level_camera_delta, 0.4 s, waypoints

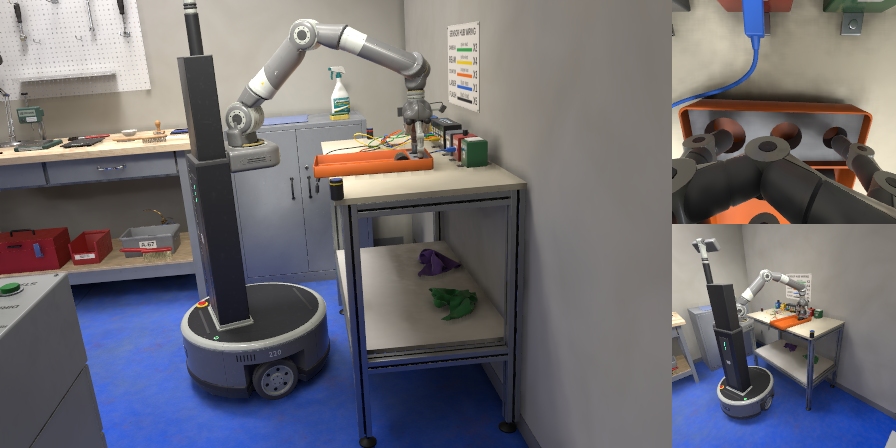R 257 364 1941, -1 100 -6, -1 -6 -100, 113, tips 0 -70 174, 30 -49 55, 0 66 178, -30 -50 52. Base. Camera 1274, -2 30 95, 100 8 0

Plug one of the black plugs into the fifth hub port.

R500517501499500499501t500500501i500539471m500500500r500543472 B500500500
